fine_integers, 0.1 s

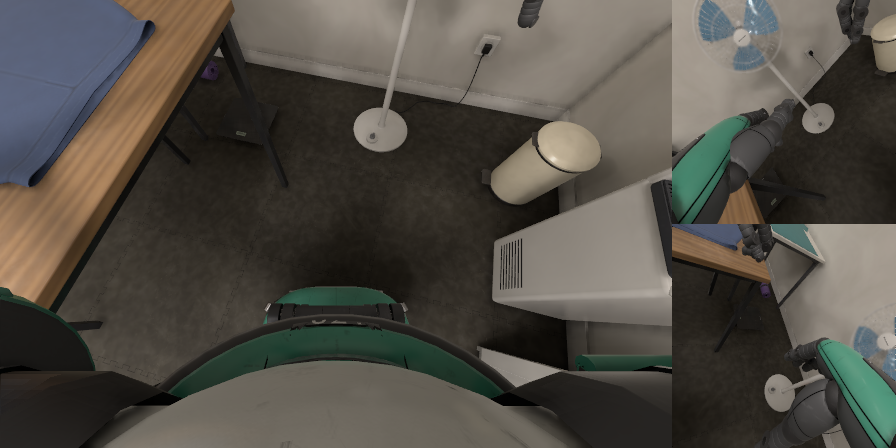R 473 -150 1030, 0 0 -100, 82 57 0, 96, tips 15 -12 123, 21 106 124, 4 106 125, -13 107 122, -28 104 102. L 503 108 1033, 0 0 -100, -86 51 0, 0, tips 64 -96 80, 23 -80 105, 5 -84 111, -13 -78 105, -32 -68 91. Base. Head 0 57. Camera 162 0 1174, 33 0 -94, 0 -100 0
47339,-15044,103018,14582,27799,33,9600,1496,-1204,12306,2111,10564,12424,395,10632,12533,-1254,10668,12163,-2815,10435,10223,50313,10827,103311,15596,-27241,-23,0,6422,-9568,7957,2327,-8040,10471,470,-8395,11083,-1322,-7810,10545,-3155,-6832,9130,0,0,0,6,10001

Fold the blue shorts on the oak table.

47376,-15067,103001,14584,27803,34,9600,1492,-1200,12307,2112,10562,12425,393,10631,12533,-1256,10666,12164,-2816,10434,10224,50350,10803,103299,15593,-27239,-30,0,6364,-9593,7966,2339,-7977,10477,472,-8407,11087,-1313,-7802,10537,-3155,-6823,9128,3269,-1072,577,6,9980
